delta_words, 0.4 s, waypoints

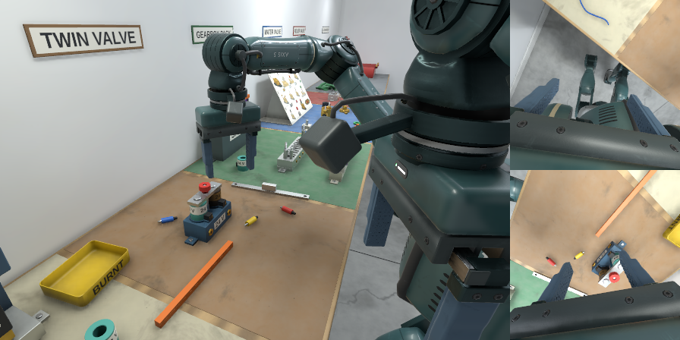R -48 249 510, 0 100 0, -90 0 -43, 75. L 125 194 177, 0 100 0, 3 0 100, 110. Base. Camera 453, 0 45 89, 100 0 0

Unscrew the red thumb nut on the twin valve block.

R left 18 down 11 away 25 cw 25 L right 0 B500500500
